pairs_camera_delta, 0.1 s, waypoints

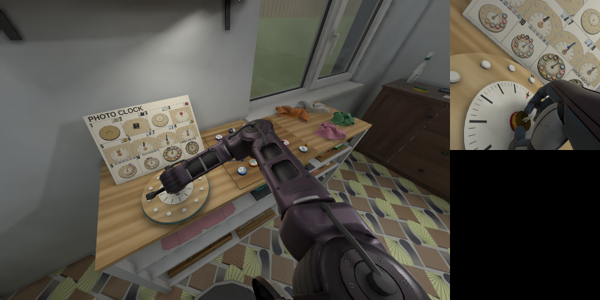R -197 153 608, -1 72 70, -40 -64 65, 12, tips 15 22 90, 15 56 92, 5 37 58, -8 34 52, -17 33 47. Base. Camera 556, 0 -74 -67

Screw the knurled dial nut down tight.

position x=+1 y=+0 z=+1 rotation rx=+0.3 ry=+33.1 rz=+30.1 grip=-12 thumb thumb_x=+0 thumb_y=+16 thumb_z=-6 index index_x=+3 index_y=-15 index_z=-8 middle middle_x=+0 middle_y=+0 middle_z=-3 ring ring_x=+0 ring_y=+0 ring_z=-2 little little_x=+0 little_y=+0 little_z=-2 | base forward=+0 left=+0 turn_left=+0.0
